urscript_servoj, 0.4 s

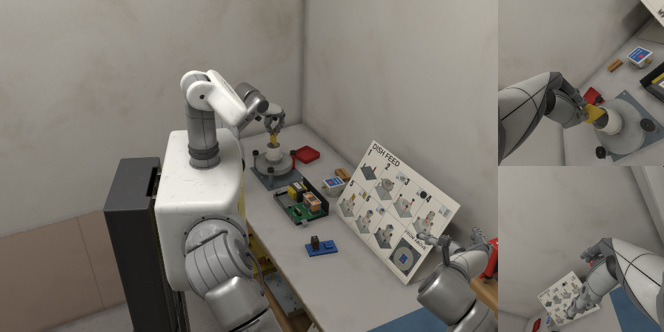R joints 29 42 -5 110 -97 57 -116, 578 -105 436, -7 97 -24, 99 4 -12, 104, tips 9 -10 133, 25 112 135, 7 113 135, -11 113 131. L joints -21 39 56 114 45 -83 -13, 256 780 211, -3 22 -97, -93 -37 -6, 0, tips 17 -42 134, 25 -56 135, 6 -57 135, -11 -47 60. Torso joints 810. Base. Camera 145 -897 1165, 0 83 -55, 100 -3 -4
servoj([0.5144, 0.7259, -0.0872, 1.9232, -1.6881, 0.9967, -2.0201]) # right
rq_move(0) # right
set_thumb([0.009, -0.010, 0.133]) # right
set_index([0.025, 0.112, 0.135]) # right
set_middle([0.007, 0.113, 0.135]) # right
set_ring([-0.011, 0.113, 0.131]) # right
servoj([-0.3728, 0.6726, 0.9740, 1.9901, 0.7783, -1.4430, -0.2244]) # left
rq_move(255) # left
set_thumb([0.017, -0.042, 0.134]) # left
set_index([0.025, -0.056, 0.135]) # left
set_middle([0.006, -0.057, 0.135]) # left
set_ring([-0.011, -0.047, 0.060]) # left
set_torso([0.810])
set_base([0.000, 0.000, 0.0000])

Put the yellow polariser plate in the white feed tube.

servoj([-0.3731, 0.6463, 0.9826, 1.9981, 0.7735, -1.4050, -0.2397]) # left
set_thumb([0.016, -0.057, 0.128]) # left
set_index([0.024, -0.047, 0.132]) # left
set_middle([0.006, -0.050, 0.132]) # left
set_base([0.000, 0.000, 0.0001])
